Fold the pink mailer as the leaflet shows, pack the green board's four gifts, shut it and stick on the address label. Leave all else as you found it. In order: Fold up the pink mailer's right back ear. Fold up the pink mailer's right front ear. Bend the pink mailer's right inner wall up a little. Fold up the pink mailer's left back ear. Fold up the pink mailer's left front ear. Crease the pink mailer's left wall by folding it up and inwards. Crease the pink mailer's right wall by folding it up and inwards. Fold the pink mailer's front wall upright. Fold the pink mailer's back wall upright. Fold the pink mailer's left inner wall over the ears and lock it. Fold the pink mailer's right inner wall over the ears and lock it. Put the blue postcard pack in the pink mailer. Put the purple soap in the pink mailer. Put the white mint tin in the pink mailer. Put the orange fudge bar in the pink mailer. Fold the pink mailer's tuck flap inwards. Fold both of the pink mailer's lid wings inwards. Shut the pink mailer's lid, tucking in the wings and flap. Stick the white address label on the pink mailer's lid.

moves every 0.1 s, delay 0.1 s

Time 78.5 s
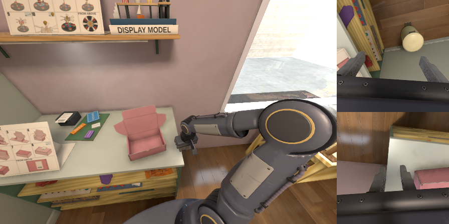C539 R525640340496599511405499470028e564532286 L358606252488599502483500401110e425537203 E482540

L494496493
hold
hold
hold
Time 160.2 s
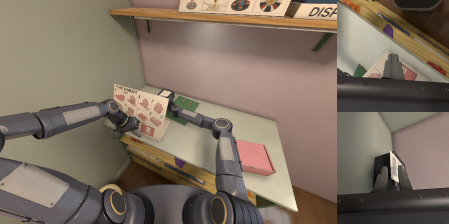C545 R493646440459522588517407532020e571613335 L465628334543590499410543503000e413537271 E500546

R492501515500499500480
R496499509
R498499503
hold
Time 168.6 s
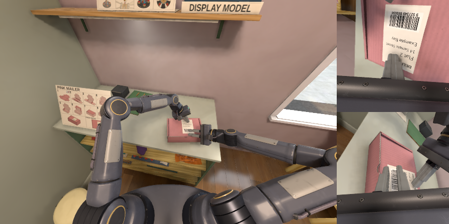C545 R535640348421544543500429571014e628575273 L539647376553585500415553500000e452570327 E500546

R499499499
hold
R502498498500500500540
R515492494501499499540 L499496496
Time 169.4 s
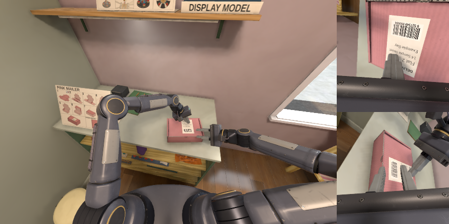C545 R548634343422547541494429570037e625566262 L539645370553585500415553500000e451567325 E500546

R533485504503491490500e488481496 L499512491
R533486507503491489500 L499509497
R533486507503491489500 L499501498
R533486506503491489500 L499495496
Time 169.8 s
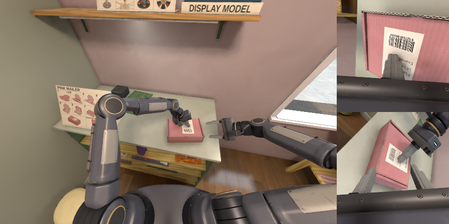C545 R561629345424555534477428565070e619557258 L539648366553585500415553500000e450565325 E500546

R532487506503491490500 L499489492
R519492503502494494500 L499490481
R505497500 L499497472
L499506479
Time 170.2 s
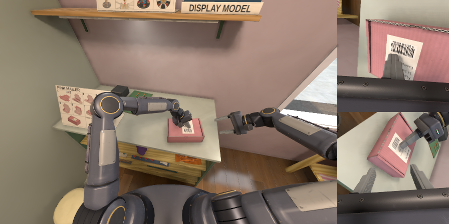C545 R574624348428564527459430558070e616554260 L539645361553585500415553500000e449562322 E500546

L499512490
L499509497
L497500498
L490486498e489496495
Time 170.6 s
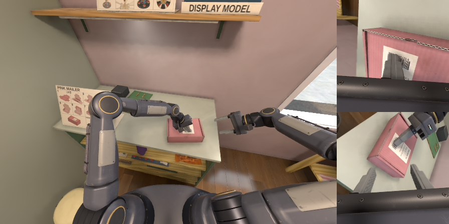C545 R574624348428564527459430559070e617554260 L539648357553585500415553500000e449560321 E500546

L480471499500500500540e479489489
L466470499500500500540
L454479498500500500540
L448485498500500500540
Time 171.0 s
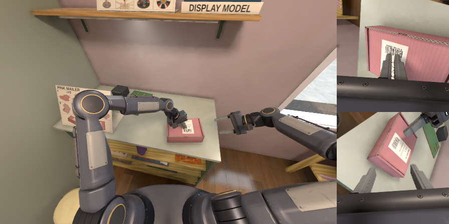C545 R574624348428564527459430559070e616554260 L528638357553585500415553500012e440556317 E500546

L448485498500500500540
L449485498500500500536
L448485498
L448486498
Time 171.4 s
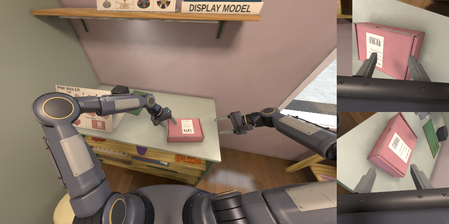C545 R574624348428564527459430559070e617554260 L505632356553585501415553500069e424551307 E500546

L452486498
L470491499
L490497499
hold
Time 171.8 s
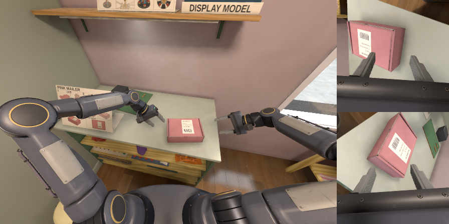C545 R574624348428564527459430559070e617554260 L489627356553585501415553500069e415548297 E500546

hold
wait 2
R499499499
R498499499
hold
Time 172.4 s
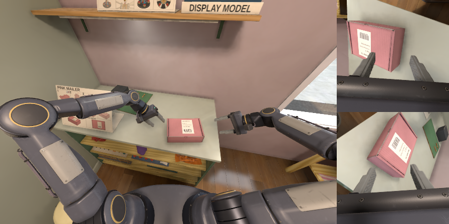C545 R574624348428564527459430559070e617554260 L489628356553585500415553500069e415548297 E500546

hold
hold
hold
hold
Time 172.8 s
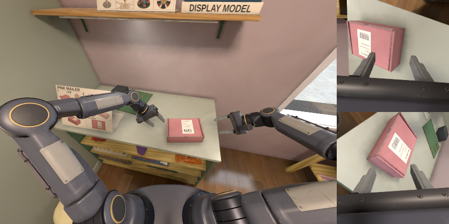C545 R574624348428564527459430559070e617554260 L489628356553585500415553500069e415548297 E500546

hold
hold
hold
hold
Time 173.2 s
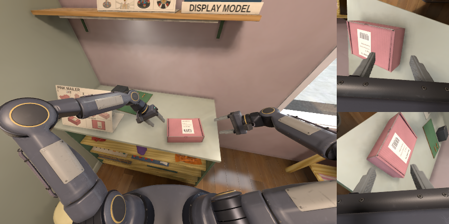C545 R574624348428564527459430559070e617554260 L489628356553585500415553500069e415548297 E500546

done
